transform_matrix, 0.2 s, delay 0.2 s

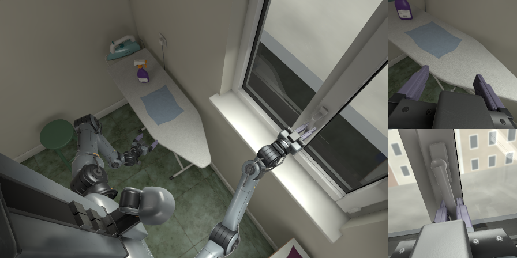R 844 -57 1591, 100 -2 3, -2 -100 1, 19. L 347 526 1049, 75 43 -50, 50 -87 0, 94. Base. Camera 221 -184 2518, 24 37 -90, 82 -57 -2
right matrix: -0.034 -0.020 0.999 0.844 0.013 -1.000 -0.020 -0.057 0.999 0.012 0.035 1.591; gripper: 0.019
left matrix: 0.434 0.498 0.750 0.347 0.253 -0.867 0.429 0.526 0.864 0.003 -0.503 1.049; gripper: 0.094
base: 0.000 0.000 0.000

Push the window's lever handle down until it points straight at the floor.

right matrix: -0.035 -0.002 0.999 0.848 -0.086 -0.996 -0.005 -0.044 0.996 -0.086 0.035 1.589; gripper: 0.000
left matrix: 0.433 0.498 0.751 0.348 0.252 -0.867 0.430 0.527 0.866 0.004 -0.501 1.050
